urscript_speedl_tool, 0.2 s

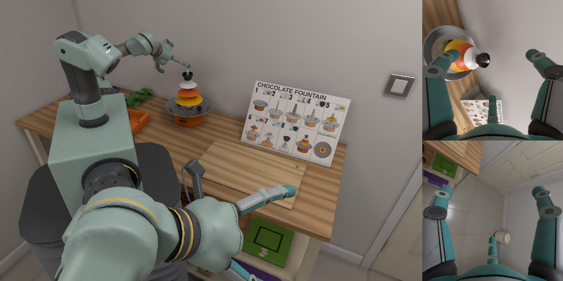R 72 373 269, 69 57 44, 70 -36 -62, 142, tips 0 -82 147, 71 41 147, -71 41 147. L -171 459 1242, 33 57 76, -13 -77 63, 131, tips 0 71 146, 61 -35 147, -68 -39 147. Camera 820, 0 59 81, 100 0 0

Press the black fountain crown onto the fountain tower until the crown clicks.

speedl(in_tool([0.000, 0.000, 0.000, 0.00, 0.00, 0.00]), a=5) # right
rq_move(0) # right
set_thumb([0.000, 0.000, 0.000]) # right
set_index([0.000, 0.000, 0.000]) # right
set_middle([0.000, 0.000, 0.000]) # right
speedl(in_tool([-0.006, 0.011, -0.024, 0.00, 0.00, 0.00]), a=5) # left
rq_move(20) # left
set_thumb([0.000, 0.000, 0.000]) # left
set_index([0.000, 0.000, 0.000]) # left
set_middle([0.000, 0.000, 0.000]) # left
